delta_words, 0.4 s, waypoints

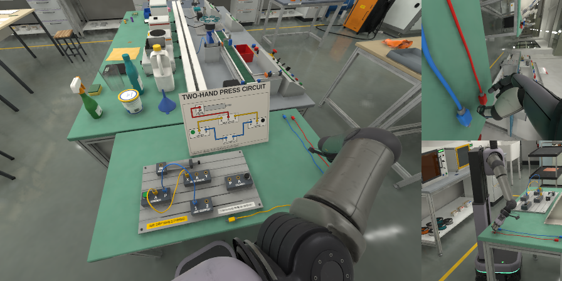R 568 647 298, 11 83 -55, 98 0 20, 20, tips 13 16 105, 13 62 106, 5 37 62, -9 34 55. Base. Camera 669, 0 79 62, 100 0 0

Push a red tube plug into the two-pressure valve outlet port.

R right 2 down 10 ccw 1 close 12t499508500i500490500m500500500r500500500 B500500500
